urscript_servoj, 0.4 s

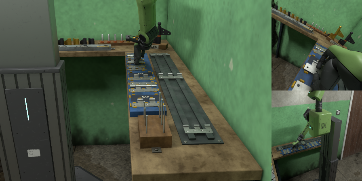R joints -49 45 80 19 51, 187 -425 21, 18 15 -97, 98 -2 18, 7, tips 18 31 107, 18 61 109, 6 44 64, -10 42 58. Torso joints 920. Base. Camera -1130 -320 406, 93 -7 -37, -8 -100 0
servoj([-0.8478, 0.7893, 1.3929, 0.3321, 0.8935])
rq_move(237)
set_thumb([0.018, 0.031, 0.107])
set_index([0.018, 0.061, 0.109])
set_middle([0.006, 0.044, 0.064])
set_ring([-0.010, 0.042, 0.058])
set_torso([0.920])
set_base([0.000, 0.000, 0.0000])

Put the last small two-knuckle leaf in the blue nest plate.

servoj([-0.8460, 0.7858, 1.3929, 0.3239, 0.8847])
rq_move(246)
set_thumb([0.018, 0.032, 0.106])
set_index([0.018, 0.059, 0.108])
set_base([0.000, 0.000, 0.0001])
